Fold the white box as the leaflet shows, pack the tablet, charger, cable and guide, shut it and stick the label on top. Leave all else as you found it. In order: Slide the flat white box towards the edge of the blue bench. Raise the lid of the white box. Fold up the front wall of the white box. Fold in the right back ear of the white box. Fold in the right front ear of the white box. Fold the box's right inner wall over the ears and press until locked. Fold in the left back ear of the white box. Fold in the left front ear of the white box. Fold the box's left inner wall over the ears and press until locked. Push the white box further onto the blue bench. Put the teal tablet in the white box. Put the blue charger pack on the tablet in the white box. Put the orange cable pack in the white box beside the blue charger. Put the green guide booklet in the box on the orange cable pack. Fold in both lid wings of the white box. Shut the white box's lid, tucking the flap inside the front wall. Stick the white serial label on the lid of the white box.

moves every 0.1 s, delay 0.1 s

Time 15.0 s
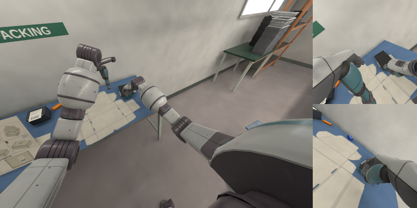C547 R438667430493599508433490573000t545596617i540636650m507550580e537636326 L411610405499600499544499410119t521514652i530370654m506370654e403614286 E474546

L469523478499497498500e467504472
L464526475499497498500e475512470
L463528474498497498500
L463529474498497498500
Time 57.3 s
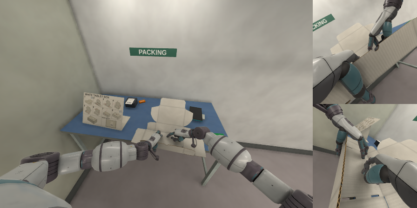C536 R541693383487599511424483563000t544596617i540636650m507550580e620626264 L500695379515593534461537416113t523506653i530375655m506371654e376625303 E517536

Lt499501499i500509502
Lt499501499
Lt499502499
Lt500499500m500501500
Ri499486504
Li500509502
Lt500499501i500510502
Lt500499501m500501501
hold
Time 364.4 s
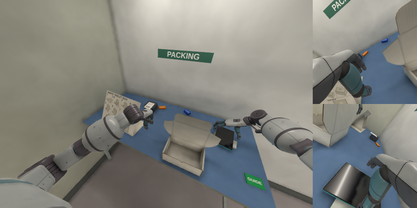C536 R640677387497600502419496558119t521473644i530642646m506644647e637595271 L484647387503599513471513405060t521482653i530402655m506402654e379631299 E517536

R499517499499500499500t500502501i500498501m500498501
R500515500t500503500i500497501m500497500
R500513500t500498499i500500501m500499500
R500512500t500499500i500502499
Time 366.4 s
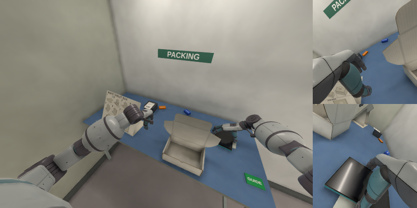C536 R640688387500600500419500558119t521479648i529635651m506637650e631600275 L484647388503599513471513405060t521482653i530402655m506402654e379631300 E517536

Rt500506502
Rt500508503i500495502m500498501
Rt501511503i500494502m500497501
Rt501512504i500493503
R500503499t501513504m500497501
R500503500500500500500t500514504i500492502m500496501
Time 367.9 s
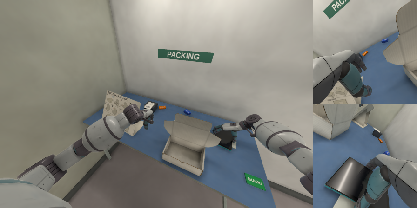C536 R640688387500600500419500558119t521485650i530632652m506633652e632599275 L484647387504599513471513405060t521482653i530402655m506402654e379631300 E517536

R500497499t500519504i499483505
R500495500t500520504i499481505m500492502
R500494500
R499494500t501524504
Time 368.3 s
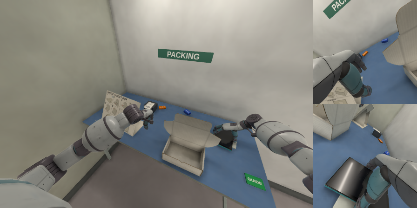C536 R640686387500600500419500558119t521485651i530631653m506631653e632599273 L484646387503599513471513405060t521482653i530402655m506402654e379631299 E517536

hold
R500498500t500526504i499480505m500493501
R500499500
Rt500526504i499477506m500491501
Rt500527504i499476506m500490501
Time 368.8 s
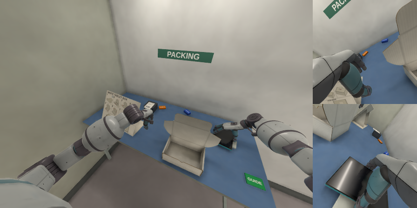C536 R640685387500600500419500558119t522486651i530633652m506633653e633598273 L484646387503599513471513405060t521482653i530402655m506402654e379631299 E517536

Ri499475506
R500500499500503500500t500529504i499474505m500490501
R499500499500506500500e508498491
R500500498500511500500t499531504i499473505m500489501
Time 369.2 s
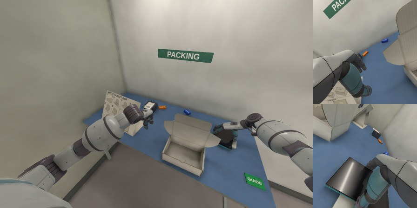C536 R640685387500600500419500559119t522486651i530632652m506632653e634598272 L484647387503599513471513405060t521482653i530402655m506402654e379631299 E517536

R500499497500515500500
R499500496500518500500
R499500496501519500500
R499499497501519500500
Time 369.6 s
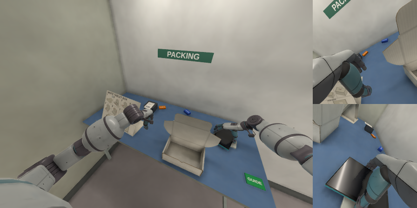C536 R640685386500600499434501575119t521485651i529632652m506632653e640598264 L484647387504599513471513405060t521482653i530402655m506402654e379631299 E517536

R499499497501519501500e514492482
R499499497501518501500
R499499497500518500500
R499500497500519500500
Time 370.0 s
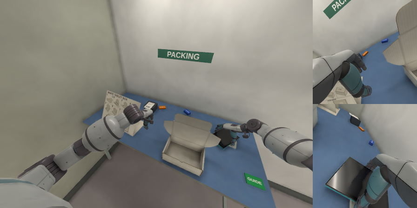C536 R639685385500600500457500590119t521485651i529631652m506632653e645595256 L484647388504599513471513405060t521482653i530402655m506402654e379631299 E517536

R499499498501519500500
R499499497501519500500
R498500497500519500500
R499499497500519500500
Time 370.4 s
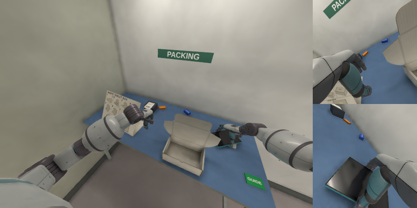C536 R639685384500600501484499599119t521485651i529631652m506632653e649591252 L484647388503599513471513405060t521482653i530402655m506402654e379631299 E517536

R499499498500519500500
R499500497500519500500
R499500497500519500500e500504497
R499500498500517500500
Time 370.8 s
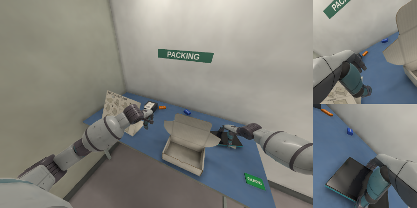C536 R639685383500600500513499599119t521485651i529631652m506632653e650592250 L484647388503599513471513405060t521482653i530402655m506402654e379631299 E517536

R499500498500515500500
R499503499500511500500
R499505499500506500500t500523504i500480505m501492501
R499506499t500508502i500493502m500497500
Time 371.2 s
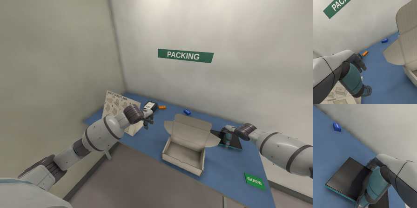C536 R639686382500600501535499594119t521485651i529631652m506632653e649594249 L484647388503599513471513405060t521482653i530402655m506402654e379631299 E517536

R500507499t501500500i499500500m499500500
Rt501499500i499500500m500501500
Ri500500499m500501499
Ri500500499m500501499
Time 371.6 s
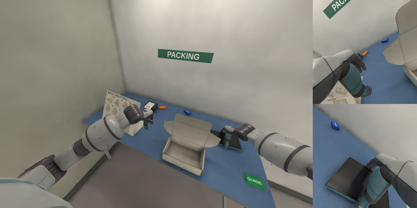C536 R639687382500600500536500593119t521483650i529633652m506633653e649595250 L484647388503599513471513405060t521482653i530402655m506402654e379631300 E517536

Rt500499500i500503498m500503498
R500501500t500496498i500507496m500507496
R500502500501500499500t501503501i501503499m500500501
R500503500m500494504
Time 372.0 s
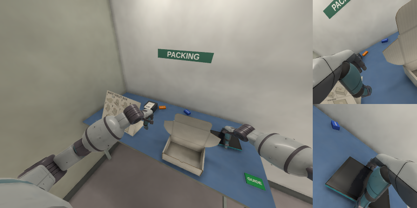C536 R639688382500600500536500593119t521480650i529637649m506637650e649595250 L484647388503599513471513405060t521482653i530402655m506402654e379631300 E517536

R500504500502500499500i501500500m500489505
R500504500t500503501i500499500m500494501
R500505499t500516504i499491503m500498499
R500504499501500500500t500530506i499483505m500495500
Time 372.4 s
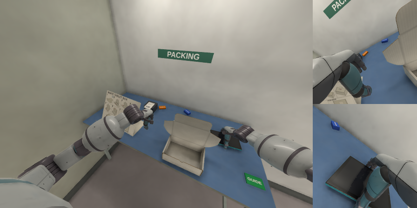C536 R639689382501600503536497593119t522482650i530638649m506632653e649596249 L484647388503599513471513405060t521482653i530402655m506402654e379631300 E517536

Rt500539506i499478506m500489501
Rm501487501
hold
hold
hold
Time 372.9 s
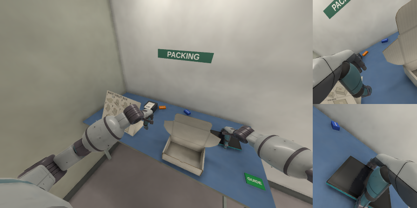C536 R639689382501600503536497593119t521487652i530635650m506634652e649596249 L484647388503599513471513405060t521482653i530402655m506402654e379631300 E517536

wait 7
R501500500
R501497500
R500488500
R500477500e506488498
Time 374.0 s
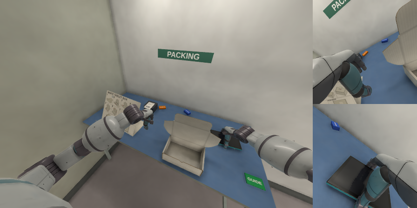C536 R638688382501600503536497593119t521487652i530635650m506634652e649596248 L484647387503599513471513405060t521482653i530402655m506402654e379631299 E517536

R500466500t501534505m500486502e508482497
R500459499e509481495
R503459493e511481489
R507463486
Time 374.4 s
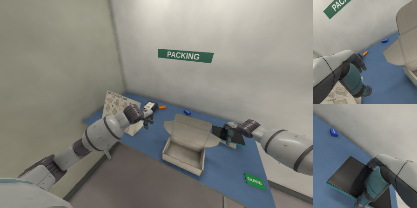C536 R639673382501600504536496593119t521487652i530635650m505635652e652590246 L484647388504599513471513405060t521482653i530402655m506402654e379631300 E517536

R515471475
R519477468
R518485470
R513490477
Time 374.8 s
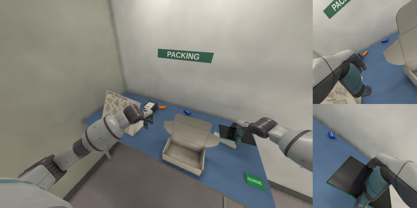C536 R645662371502600504536496593119t522487652i530635650m505634652e658582235 L484647388504599513471513405060t521482653i530402655m506402654e379631299 E517536

R506496488
hold
R500500501
hold
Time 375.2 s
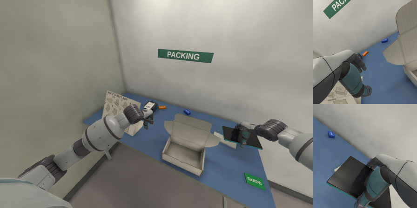C536 R647660366501600504536496593119t522487652i530635650m505634652e660580229 L484647388503599513471513405060t521482653i530402655m506402654e379631299 E517536

hold
Rt500533505
hold
R499499500
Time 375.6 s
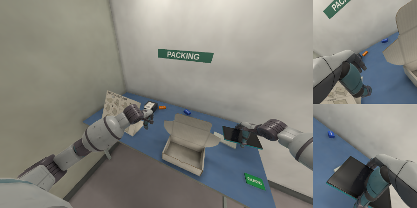C536 R647660366501600504536496593119t521487652i530635650m505634652e660580229 L484647388503599513471513405060t521482653i530402655m506402654e379631300 E517536

hold
hold
hold
R500499499 B496501498
B486503494
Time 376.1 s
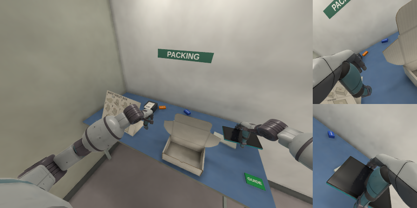C536 R647660366501600503536496593119t521487652i530635650m505634652e660580229 L484647388503599513471513405060t521482653i530402655m506402654e379631299 E517536

B471506488
B457508482
R498493494 B447510478
B443511476
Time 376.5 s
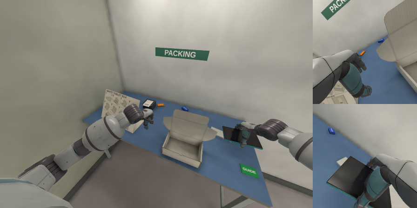C536 R647660366501600503536497593119t521487652i530635650m505634652e661580232 L484647387503599512471513405060t521482653i530402655m506402654e379630300 E517536

B446511477
B453510480
B465507485
B479504491
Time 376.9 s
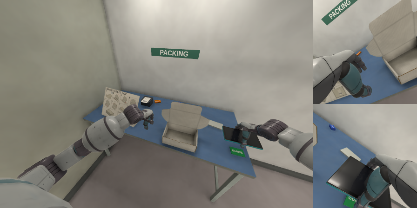C536 R647659367501600504536496593119t521487652i530635650m505634652e661580233 L484646388503599513471514405060t521482653i530402655m506402654e380631302 E517535

hold
hold
hold
hold
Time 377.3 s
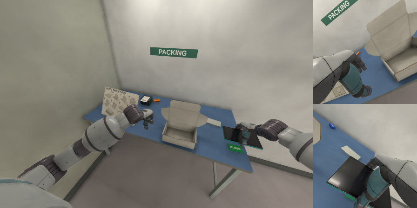C536 R647660366501600504536496593119t521487652i530635650m505634652e660580229 L484647388503599513471513405060t521482653i530402655m506402654e379631299 E517536

Rt499533505m501485502
hold
hold
hold
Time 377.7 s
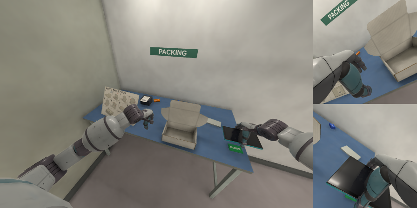C536 R647659366501600504536496593119t521486652i530635650m506634652e660580230 L484647388504599513471514405060t521482653i530402655m506402654e380631300 E517536

hold
hold
R493495496502500499500 L500501498500501500500t500503500i500497500m500497500
R485490492503500499500 L501502495500503499500t500507500i500493500m500494500
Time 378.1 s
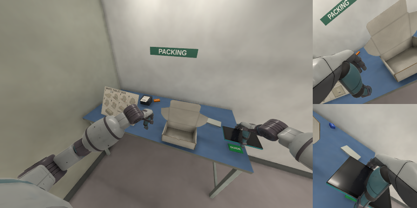C536 R647660366501600504536496593119t521486652i530635650m506634652e660580229 L484647387503599513470513405060t521482653i530402655m506402654e379631299 E517536

R474484486505500498500 L502505492500505498500t501510500i500491500m500491500
R465479483508499497500 L503507490500507497500t501511500i500490500m500490500
R459476480509499497500 L503509489500509497500t500511500i500489500m500489500
R457476481510499497500 L503509489500509497500t500511500i500489500m500489500
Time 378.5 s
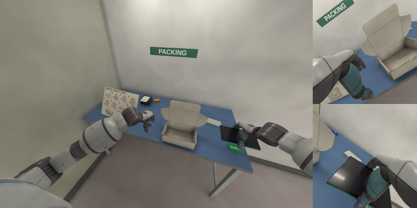C536 R635653361505599513535486592119t521486652i530635650m506634652e661579223 L485650384507599512463514408082t522493653i530391655m506391654e376630297 E517536

R455480487510500497500 L503509489500509497500t500510500i500491500m500490500
R454487496509500497500t501532505e497509505 L504510488500509497500t500506500
R452493507509499496500e493516518 L504509490500509497500
R451498515509499496500e489523526 L504509490499509496500
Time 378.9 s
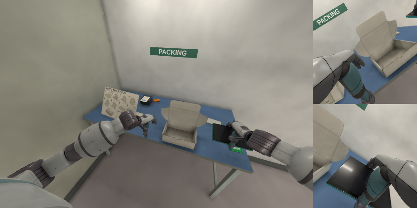C536 R616645358510595528534470589119t521486652i530635650m506634652e661581220 L487653380513599511451516414104t521505653i530380655m506379654e371629294 E517536

R450502518509499497500e486529531 L504510490499509496500
R450500519510499497500e483530532 L504509489500509497500
R450501518510499496500e480532533 L504510488500509497500
R450498519510499496500e477531534 L504507489500508496500
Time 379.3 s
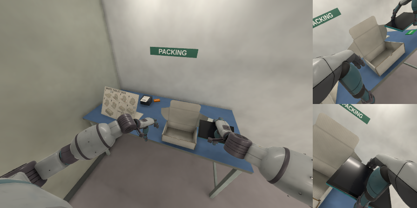C536 R595645366515590541531456584119t521486652i530635650m506634652e655593231 L489657374518598509441518422105t521505653i530380655m506379654e367626290 E517536

R450502518509500497500e474531534 L503510489499508497500
R450501519510500497500e471530533 L503508491499508497500
R451500520510499496500e469529532 L503506494500506498500
R451502519510499496500e468529532 L502505495500504498500
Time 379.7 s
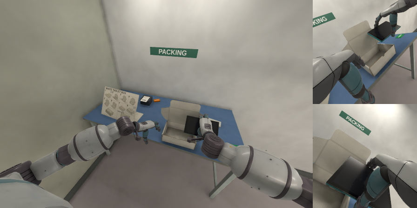C536 R574645375519582554528443577119t521486652i530635650m506634652e645606246 L491661370523597506433520429105t521505653i530380655m506379654e364624289 E517536

R451502518510499496500e466527531
R452500518510499496500e465524530
R458499516509500497500e468519525 L500499500500500500500
R467502512507500498500e474515519
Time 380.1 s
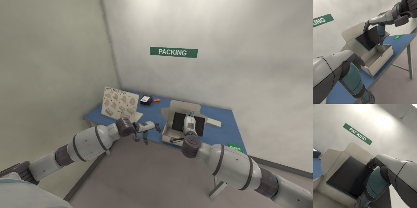C536 R553645384523572565523431568119t521486652i530635650m506634652e630618260 L492661369525597505431521431105t521505653i530380655m506379654e363623289 E517536

R481500507e485508511
R492500503502500500500e494503504
R498499500
hold
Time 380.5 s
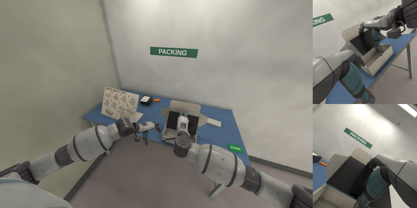C536 R546645387524568569523427564119t521486652i530635650m506634652e622622266 L492662369524597505431521431105t521505653i530380655m506379654e363623289 E517536

hold
hold
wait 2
L500499500
L500498500
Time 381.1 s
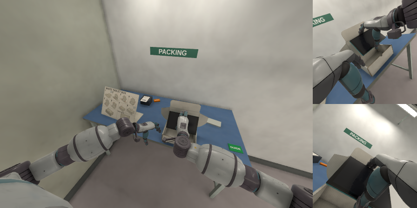C536 R546645387524568569523427564119t521486652i530635650m506634652e622622266 L492662369524597505431521431105t521505653i530380655m506379654e363623289 E517536

hold
hold
hold
R501501503501499499500
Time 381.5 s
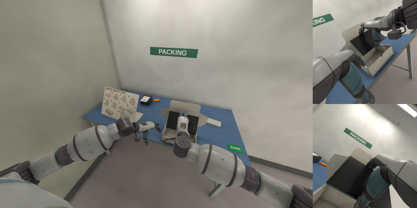C536 R546645387524568569523427564119t521486652i530635650m506634652e622622266 L492661369524597505431521431105t521505653i530380655m506379654e363623289 E517536

R502504506502499499500 L503501500
R505508511504500499500 L512503501
R506511515505500499500 L523506502
R507513518505499500500 L534510504
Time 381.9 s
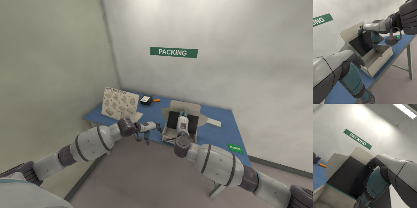C536 R547648391525565572521424561119t521486652i530635650m506634652e622623266 L495662370525597505431521431105t521505653i530380655m506379654e365624290 E517536

R507514519505499500500e495502504 L541515507
R507516518e494502506 L539523511
R506517516502500500500e493503505 L531530515
R504517513e493504504 L521535517
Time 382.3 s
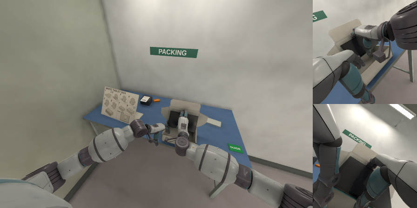C536 R550654399524561576521421557119t521486652i530635650m506634652e619624267 L511671373524597504431520431105t521505653i530380655m506379654e380635294 E517536

R503516510e493503503 L514536517
R502517507e494504502 L508534514
R502516505 L504527510
R502518503 L501521506
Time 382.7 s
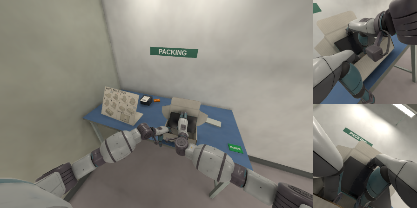C536 R552662403524560576521420556119t521486652i530635650m506634652e616626268 L517685380524597504431520431105t521505653i530380655m506379654e390641296 E517536

R501518503 L501514504
R501520503 L500508502
R501521503e493504502 L500506501
R501517503
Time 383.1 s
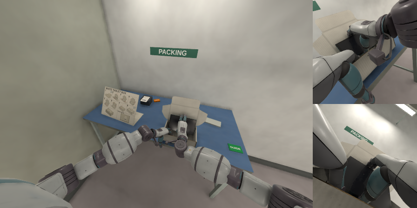C536 R552670404524560576521420556119t521486652i530635650m506634652e613629268 L517690382525597505431522431105t521505653i530380655m506379654e392643296 E517536

R501512503 Lm499501501
R501509502
R501506503t501531505m500484502
R501506503
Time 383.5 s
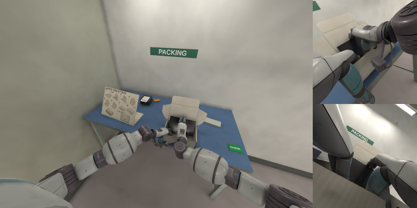C536 R552674405524559577520420556119t521486652i530635650m506634652e611630269 L517691382525597506431522431106t521505653i530380655m506378654e393643296 E517536

hold
Lm500503500
hold
hold
hold
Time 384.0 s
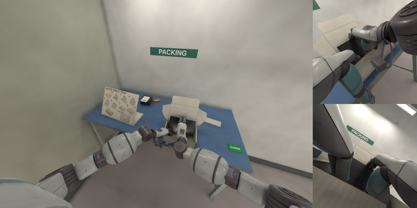C536 R552674405524560576520420556119t521487652i530635650m505634652e611630269 L517691382525597505431521431105t521505653i530380655m506380654e393643296 E517536

L500500502
L500500503
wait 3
Rt501515503i500489503m500492501 Lm500499500
Rt499500500i500499500m500500501
R502504503t500499500i500501500m500501500
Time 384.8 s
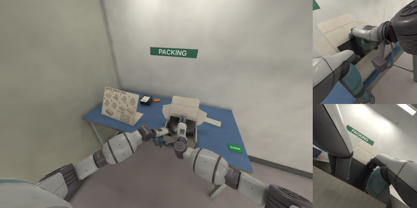C536 R552674405524560576521420556119t521486652i530635650m505634652e611630269 L517691382525597505431521431104t521505653i530380655m506380655e393643296 E517536

Rt500499499m500501499
Rt500498499i500499500m500501499
Rt500497498i500499499m500501499
Rt500493496i500504496m500504497
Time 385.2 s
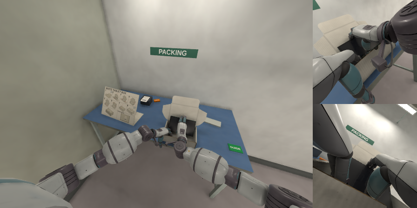C536 R552674405524560576521420556119t521486651i530637650m505637651e611630269 L517691382524597505431521431105t521505653i530380655m506380655e393643296 E517536

Rt498487493i500508495m500507495
Rt498486492i500506497m500508495
Rt500485491i500502499m500508496
Rt501487493m500503499
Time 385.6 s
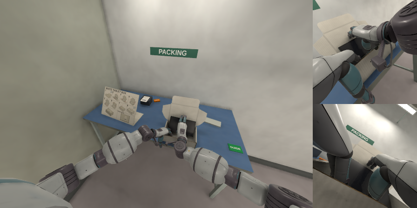C536 R552674406524560576521420556119t520482648i530643645m505641647e611630269 L517691382524597505431521431105t521505653i530380655m506380655e393643296 E517536

R500504500t502493497
R500503501t502502501i500494502m500496501
Rt502511504i499489504m500493502
R501502502t502517506i499487505m501491503
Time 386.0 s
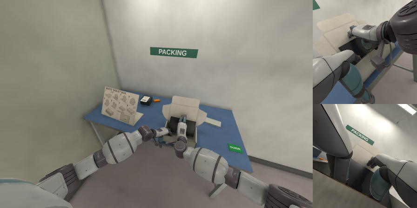C536 R552674406524560576521420556119t520480646i530641646m505645645e611630269 L517691382524597505431521431105t521505653i530380655m506380655e393643296 E517536

R502500503t501514504i500492503m500494502
Rt500508503 Lm500499500
R501499501t500504501i500497501m500500501
R499498498t500501500i500499501m500501501
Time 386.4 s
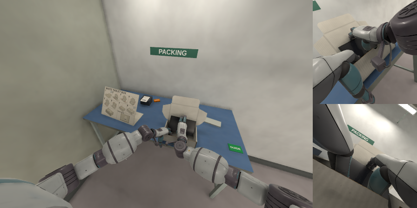C536 R553674406524560576521420556119t521487649i530634649m506637647e611630269 L517690382525597506431522431105t521505653i530380655m506380654e392643296 E517536

R499498495499500500500t500498499i500501500m500503500
R498497493496500501500t500499500m500502500
R497496492491500502500t500501501i500499500m500499500
R496495492487499503500t500501500i500500499m500499499e510489502
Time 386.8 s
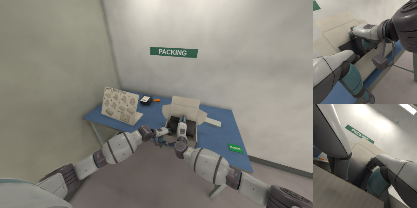C536 R552673404524562575521421558119t522484649i530635649m506638648e612630268 L517690382525597505431522431105t521505653i530380655m506379654e392643295 E517536

R495495492484499504500i500501499m500500499e511486505
R495495493482499505500t500498498i500503498m500502498e510485507
R495497493481499505500t500496498i500504498m500504498e509486508
R496494494481499505500t503491497i500509495m500507496e508484510
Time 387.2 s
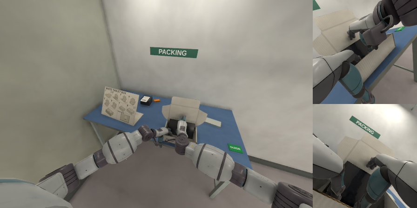C536 R550672400519578560525437574119t522485648i530636647m506638647e616625269 L517691382525597505431521431105t521505653i530380655m506379654e393643296 E517536

R496493494480500506500t501488496i500513492m500508496e506482512
R498490496481500506500t499490496i500514491e505481513
R498489496481500506500t499492495i500512492m500503499e504481514
R499491496481500506500t500494496i500509494m500502500e502482515
